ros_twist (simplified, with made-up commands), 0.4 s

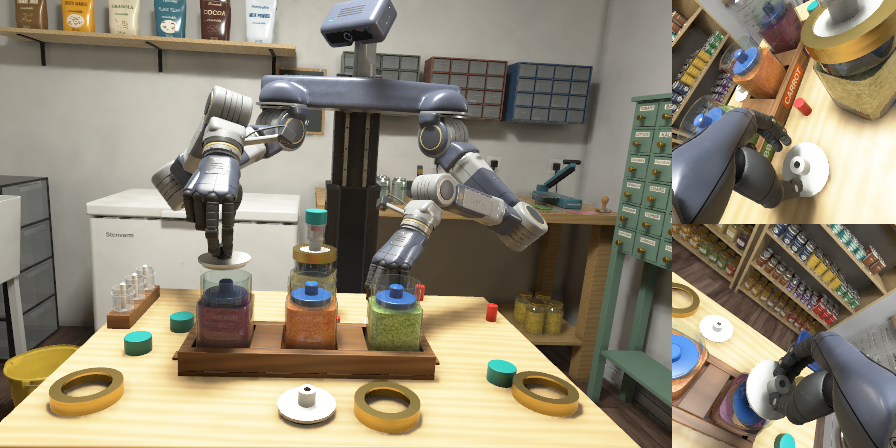R 591 -259 1010, 1 0 -100, 100 0 1, 16, tips 15 31 124, 23 62 125, 6 61 125, -10 43 56, -22 42 51. L 448 24 879, 0 -1 -100, -71 70 -1, 43, tips 15 -18 124, 23 -76 126, 7 -76 125, -10 -40 66, -21 -39 60. Base. Camera 1277 -132 1187, -98 6 -19, 5 100 5

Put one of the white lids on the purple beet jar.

right_twist: {linear: {x: -0.021, y: 0.002, z: -0.023}, angular: {x: 0.00, y: 0.00, z: 0.00}}
right_gripper: {position: 0.001}
right_thumb: {thumb_x: 0.000, thumb_y: 0.000, thumb_z: 0.000}
right_index: {index_x: 0.000, index_y: 0.000, index_z: 0.000}
right_middle: {middle_x: 0.000, middle_y: 0.000, middle_z: 0.000}
right_ring: {ring_x: 0.000, ring_y: 0.000, ring_z: 0.000}
right_little: {little_x: 0.000, little_y: 0.000, little_z: 0.000}
left_twist: {linear: {x: 0.000, y: 0.000, z: 0.000}, angular: {x: 0.00, y: 0.00, z: 0.00}}
left_gripper: {position: 0.043}
left_thumb: {thumb_x: 0.000, thumb_y: 0.000, thumb_z: 0.000}
left_index: {index_x: 0.000, index_y: 0.000, index_z: 0.000}
left_middle: {middle_x: 0.000, middle_y: 0.000, middle_z: 0.000}
left_ring: {ring_x: 0.000, ring_y: 0.000, ring_z: 0.000}
left_little: {little_x: 0.000, little_y: 0.000, little_z: 0.000}
cmd_vel: {linear: {x: 0.000, y: 0.000}, angular: {z: 0.000}}
